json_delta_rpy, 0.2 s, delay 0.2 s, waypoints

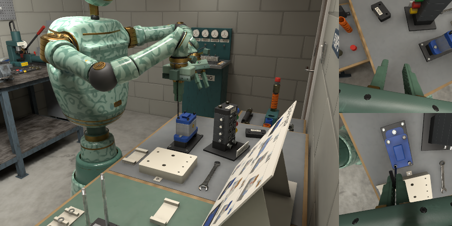R 516 -111 198, 0 0 -100, 100 -4 0, 4. L 516 173 176, 48 -32 -82, -54 -84 0, 30. Base. Camera 908 -1000 506, -41 84 -35, 90 43 0

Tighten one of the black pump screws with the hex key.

{"right": {"position": {"x": -0.3, "y": 2.6, "z": -7.4}, "rotation": {"roll": 0.0, "pitch": 0.0, "yaw": 0.1}, "grip": 0.00}, "left": {"position": {"x": 0.7, "y": 0.8, "z": -0.4}}, "base": {"forward": -0.1, "left": -0.1, "turn_left": 0.0}}
